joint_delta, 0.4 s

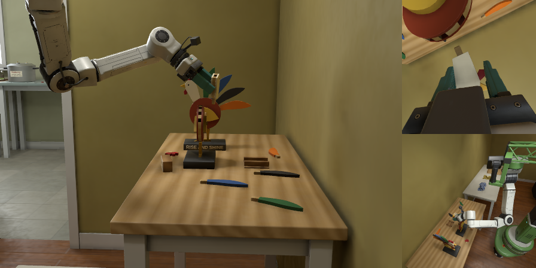R joints -114 40 73 97 -70 -65 -129, 717 371 1056, 77 -5 -64, 20 96 17, 54. Torso joints 581. Base. Camera 767 -1060 1175, -6 98 -19, 100 6 0

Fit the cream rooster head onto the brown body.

R486498447420397458463490 B500500500
